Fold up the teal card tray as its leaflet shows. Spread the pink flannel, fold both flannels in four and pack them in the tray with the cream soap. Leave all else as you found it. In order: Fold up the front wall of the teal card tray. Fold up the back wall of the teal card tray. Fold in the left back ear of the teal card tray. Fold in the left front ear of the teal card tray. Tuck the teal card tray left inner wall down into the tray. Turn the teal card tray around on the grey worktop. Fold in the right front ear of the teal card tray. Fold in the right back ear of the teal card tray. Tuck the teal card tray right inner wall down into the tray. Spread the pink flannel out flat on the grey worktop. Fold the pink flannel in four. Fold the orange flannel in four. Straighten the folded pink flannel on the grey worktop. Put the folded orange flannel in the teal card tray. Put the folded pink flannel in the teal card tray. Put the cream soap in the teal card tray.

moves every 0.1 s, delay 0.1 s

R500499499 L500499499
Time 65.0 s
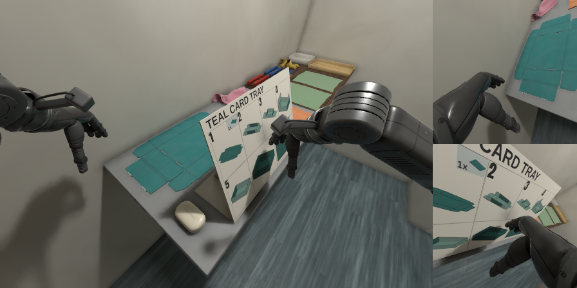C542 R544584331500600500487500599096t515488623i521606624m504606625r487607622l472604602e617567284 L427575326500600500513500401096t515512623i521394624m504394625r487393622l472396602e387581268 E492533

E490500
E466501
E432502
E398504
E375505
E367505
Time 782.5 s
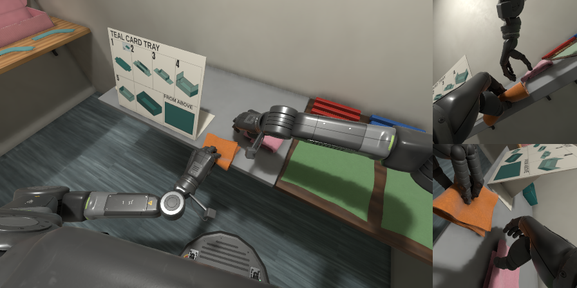C555 R526629350521594526425498566062t515508624i521585625m504585625r487586621l473588609e602569285 L498635329538564567469577444004t515465625i521446627m503446627r487451622l472451610e395606279 E514552

R501506502
R501506502
R501505502
R501505501
R501504501
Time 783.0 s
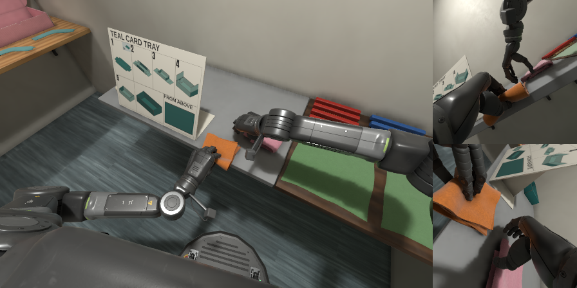C555 R527633351521594526425498566062t515508624i521585625m504585625r487586621l473588609e602570284 L498635329538564567469577444004t515465625i521446627m503446627r487451622l472451610e395606279 E514552

R501504500
R501503501
R501503501
R501502501
R501502500
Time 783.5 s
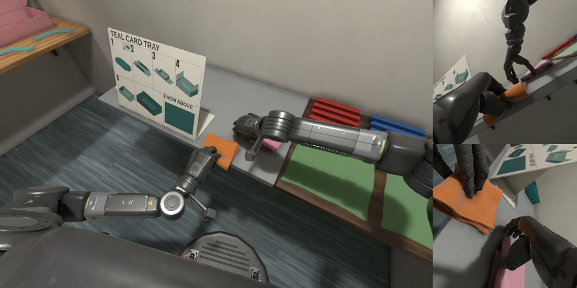C555 R527635352521594526425498566062t515508624i521585625m504585625r487586621l473588609e601571284 L498635329538564567469577444004t515465625i521446627m503446627r487451622l472451610e395606279 E514552

R501502500
hold
hold
hold
R501499498502499501500t500503500i500498500m500499500r500495500l500495500
R502498498503499502500t501509500i500495500m500498500r500493500l500493500
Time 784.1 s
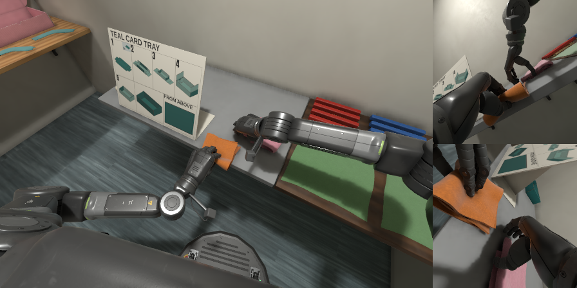C555 R527636352521594526425498566062t515508624i521585625m504585625r487586621l473588609e601572284 L498635329538564567469577444004t515465625i521446627m503446627r487451622l472451610e395606279 E514552

R503499497t500503500i500498500m500499500r500496500l500497500
R503499498t501511500i500494500m500497500r500496500l500497500
R503499498501500501500t500501500i500498500r500501500l500501500
Rt500504500i500497500m500499500r500497500l500497500
R502500498t501515497i500492499m500495499r500496500l500495500
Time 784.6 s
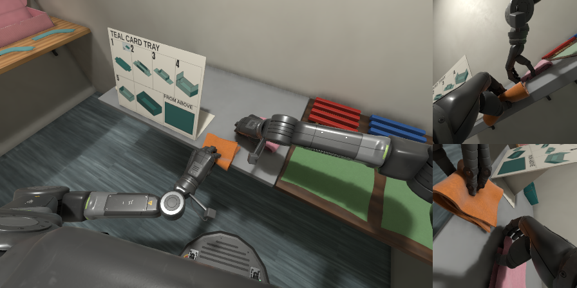C555 R528635351519594529424495565049t515516624i521579625m504582625r487580621l473582610e603573282 L498635329538564567469577444004t515465625i521446627m503446627r487451622l472451610e395606279 E514552

R502500498500499501500t502526494i500486498m500492499
R502500498t503531491i500483497m501489498r500496500l500496500
R502499498t502519494i500487498m501491499r500494500l500495500
R502499498t500503500i500495500m500493500r500492500l500493500e502497499
R503499498501500500500t499494504r500493500l500493500e502497499
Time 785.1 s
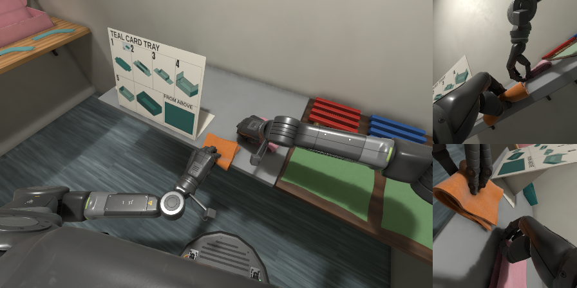C555 R529636350518594530424494564006t518546617i521562622m504572623r487574622l473576610e604573281 L498635329538564567469577444004t515465625i521446627m503446627r487451622l472451610e394606279 E514552

R503499498t498489505i500504502m500499501r500497500l500497500
Rt498485505i500506502m500501501r500501500l500501500
R502499498500500501500t498483504i500508502m500502501r500504500l500504500
R502499498t499486503i500507501m500502501
Rt500492501
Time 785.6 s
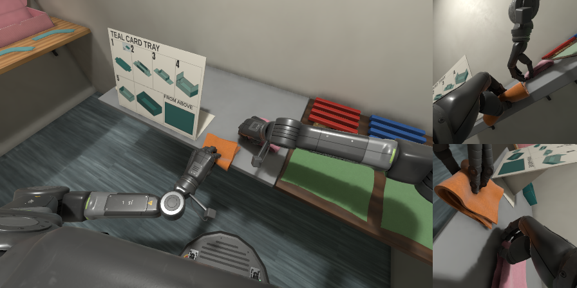C555 R530636350517594531424493564022t515531623i521567625m504569625r487569622l473571610e605573281 L498635330538564567469577444004t515465625i521446627m503446627r487451622l472451610e395606279 E514552

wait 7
R500500500
hold
hold
hold
R499499500t500496500i500503500m500503500r500503500l500503500
R498499501i500502500r500502500l500502500
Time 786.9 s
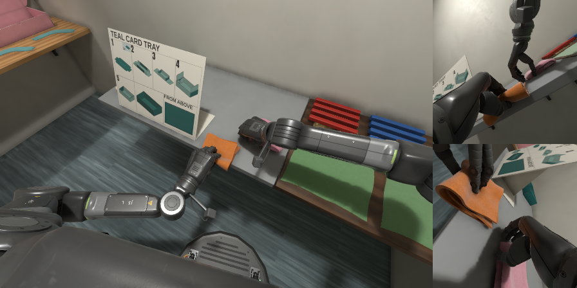C555 R530636349517594530424493564033t515523624i521571625m504571625r487572622l473574610e606573280 L498635330538564567469577444004t515465625i521446627m503446627r487451622l472451610e395606279 E514552

R497497502t500492500i500505500m500506500r500505500l500505500
R497495501t500497500i500502500m500502500r500502500l500502500
R496492499t500496500i500504500m500504500r500505500l500505500
R497490498t500499500r500502500l500503500
R499488498499501502500r500502500
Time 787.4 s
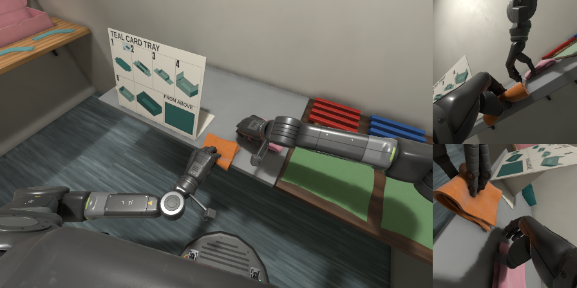C555 R528634350517594530424493564045t515516624i521576625m504577626r487577622l473579610e605572281 L498635330538564567469577444004t515465625i521446627m503446627r487451622l472451610e395606279 E514552

R503487499497503503500t500501500i501500500m500499500r500499500l500499500
R506485499495506506500i500499500m500499500
R508482499494508508500l499499500
R510483499494509508500t500505500i500497500m500499500r500499500l499499500
R511484499494510508500t500502500m500498500r500498500
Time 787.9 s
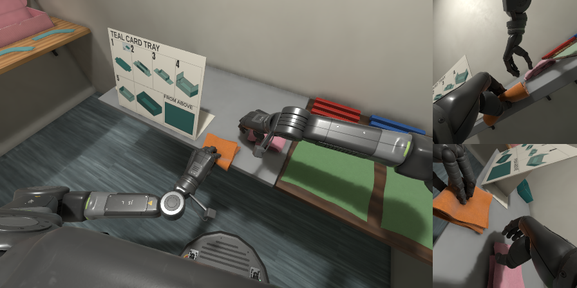C555 R530627349511597523430491571045t515517624i521577625m504577626r487577622l473579610e607569280 L498635330538564567469577444004t515465625i521446627m503446627r487451622l472451610e395606279 E514552

R510487499496511507500t500504500i500497500l500498500
R511489499498513507500t501510498i500494499m500496499r500497500l500497500
R511490499499513506500t500502500i500498500m500499500r500498500
R512491499500513506500t500506499i500496499m500497499r500497500l500497500
R513491499500513506500t500498501i500500501m500500501
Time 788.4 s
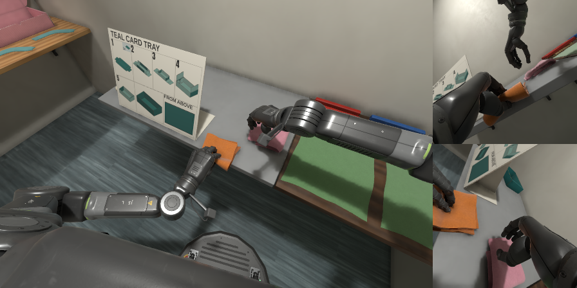C555 R535621349503599517447488584033t515525624i521571625m504573625r487574622l472576610e611569277 L498635330538564567469577444004t515465625i521446627m503446627r487451622l472451610e394606279 E514552

R514493499500514506500m500498500r500498500e508502491
R514494499500514506500t500500501i500499500m500499500l500498500e508501491
R513495499500513506500t500507499i500496499m500497499r500498500
R512496499500511505500t500499500i500499500m500498500
R509498500500508503500t500498500r500499500
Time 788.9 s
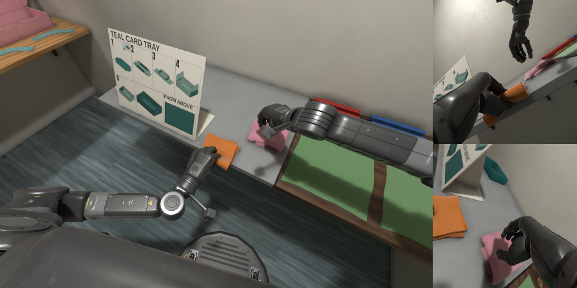C555 R541619348497599517469483593027t515528624i521568625m504571625r487571622l472573610e615570272 L498635330538564567469577444004t515465625i521446627m503446627r487451622l472451610e394606279 E514552

R505499500500504502500
hold
hold
hold
L500498500
L500494501e500497505
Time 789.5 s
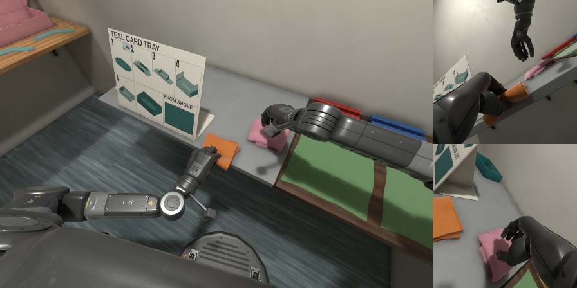C555 R543618348495598517474483595031t515524624i521570626m504570625r487570622l472573610e616571271 L498635330538564567469577444004t515465625i521446627m503446627r487451622l472451610e394606279 E514552

L501489503499500501500
L501486505499500501500
L501484505498500501500
L500484504
L500483504499500501500
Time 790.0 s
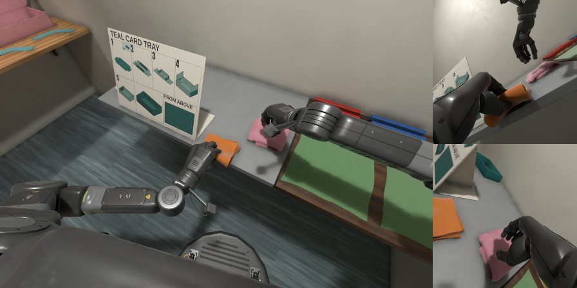C555 R543618348495598517474483595031t515524624i521570626m504570625r487570622l472573610e616571270 L498630331537566565468575442004t515465625i521446627m503446627r487452622l472451610e394604281 E514552

L500483505499499501500
L499483505498499501500
L499484504
L499484503
L499484503499500500500
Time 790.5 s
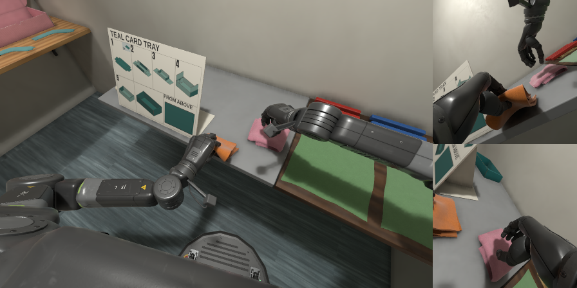C555 R543618348495598517474483595031t515524624i521570626m504570625r487570622l472573610e616571270 L497623333536568564467573440004t515465625i521446627m503446627r487452622l472451610e393602284 E514552

L498483504499499501500
L498483504498499501500e498490509
L498483504e498490509
L498484503499500501500
L498487502
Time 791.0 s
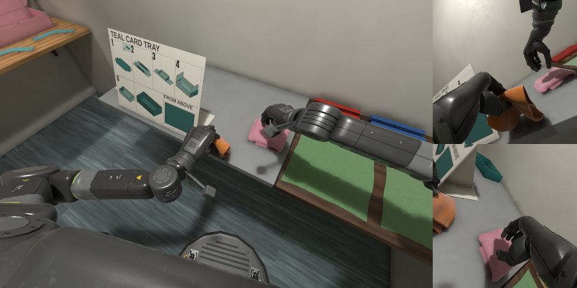C555 R543618348495598517474483595031t515524624i521570626m504570625r487570622l472573610e616571270 L496615336534570563467572438004t515465625i521446627m503446627r487452622l472451610e392598287 E514552

L498490501499499501500
L499494501
hold
hold
L500499499
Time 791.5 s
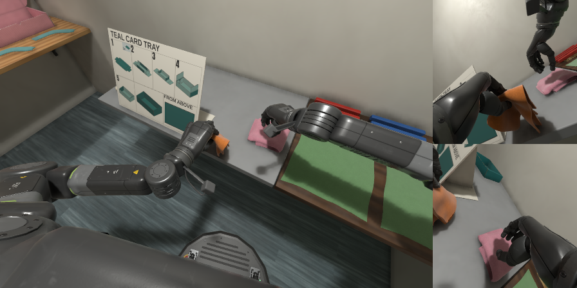C555 R543618348495598517474483595031t515524624i521570626m504570625r487570622l472573610e616571270 L496612336533571562467570437004t515465625i521446627m503446627r487452622l472451610e392596289 E514552

hold
hold
hold
L501499499
hold
